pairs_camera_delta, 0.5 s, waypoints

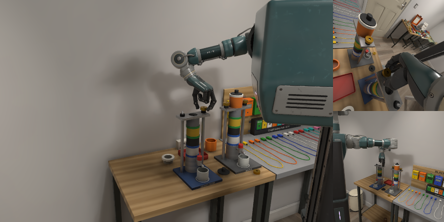R 157 -18 1082, 0 96 29, 92 11 -38, 32, tips 15 23 124, 23 70 125, 6 70 125, -10 41 64, -22 39 58. Base. Camera 595, -1 -96 -29

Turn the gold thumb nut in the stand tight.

position x=+1 y=+0 z=+1 rotation rx=-0.6 ry=-63.0 rz=-19.3 grip=-1 thumb thumb_x=+0 thumb_y=+0 thumb_z=+0 index index_x=+0 index_y=+0 index_z=+0 middle middle_x=+0 middle_y=-1 middle_z=+0 ring ring_x=+0 ring_y=+0 ring_z=+2 little little_x=+0 little_y=+0 little_z=+0 | base forward=+0 left=+0 turn_left=-0.1
